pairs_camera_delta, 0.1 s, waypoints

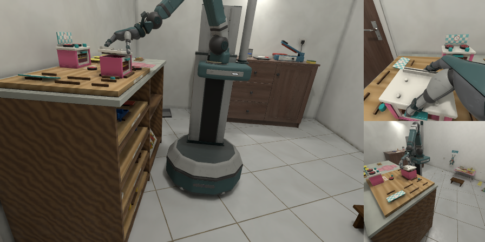R -288 -315 912, -23 91 -36, -97 -17 17, 95, tips 15 -10 124, 21 100 126, 4 101 125. Base. Camera 1012, 6 -92 -39

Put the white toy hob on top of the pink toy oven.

position x=+0 y=+8 z=+3 rotation rx=-1.1 ry=+0.9 rz=+0.1 grip=-14 thumb thumb_x=-1 thumb_y=+22 thumb_z=+4 index index_x=+0 index_y=-12 index_z=+2 middle middle_x=+1 middle_y=-10 middle_z=+1 | base forward=-1 left=+0 turn_left=+0.0
